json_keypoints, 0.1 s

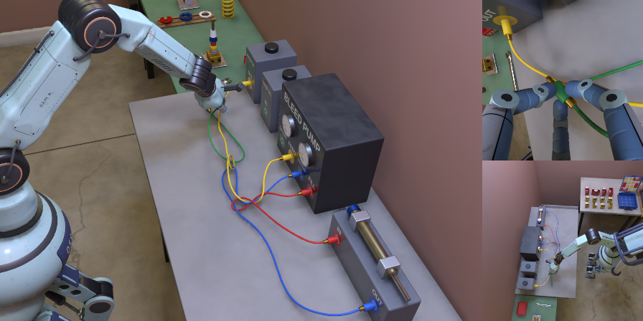R 520 357 941, 30 50 -81, -52 -63 -58, 13, tips 0 -17 146, 14 4 147, -13 4 146. Base. Camera 363 -894 1931, 13 70 -70, 99 -16 1
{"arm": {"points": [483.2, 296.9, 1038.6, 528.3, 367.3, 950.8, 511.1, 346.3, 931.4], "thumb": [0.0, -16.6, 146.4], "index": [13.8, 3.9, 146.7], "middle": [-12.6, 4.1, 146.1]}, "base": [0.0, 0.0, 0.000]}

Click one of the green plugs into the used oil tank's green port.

{"arm": {"points": [481.5, 297.1, 1036.2, 535.5, 354.5, 945.2, 523.6, 343.6, 933.4], "thumb": [0.0, -15.7, 146.3], "index": [-1.6, 1.2, 139.6], "middle": [2.9, 1.3, 138.9]}, "base": [0.2, 0.0, 0.000]}
